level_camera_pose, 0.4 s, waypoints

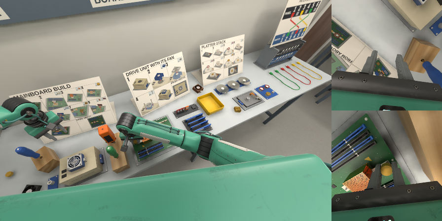R -167 688 281, 0 100 0, -100 0 -6, 22. L -522 581 274, -1 100 -1, -56 -1 -83, 42. Base. Camera 1580, 0 81 59, 100 0 0
R458672320500600500400500494022 L369645319499600499444499417042 B500500500

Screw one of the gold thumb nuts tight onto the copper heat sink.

R458672320500600500403500475033 L370645318499600499444499417042
